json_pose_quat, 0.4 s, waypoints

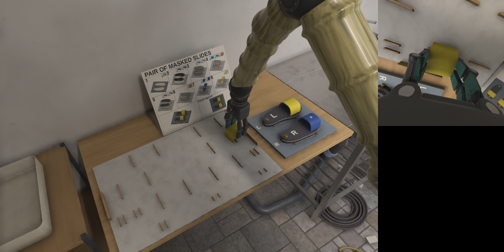R 565 -617 55, 1 0 -100, 84 -55 1, 59. Base. Camera 392 133 853, 33 -62 -71, -91 -41 -7
{"arm": {"position": [0.565, -0.617, 0.055], "rotation": [0.003, 0.879, 0.476, 0.003], "gripper": 0.059}, "base": [0.000, 0.000, 0.000]}

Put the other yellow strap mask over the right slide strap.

{"arm": {"position": [0.559, -0.621, 0.084], "rotation": [0.002, 0.883, 0.470, 0.003], "gripper": 0.055}}
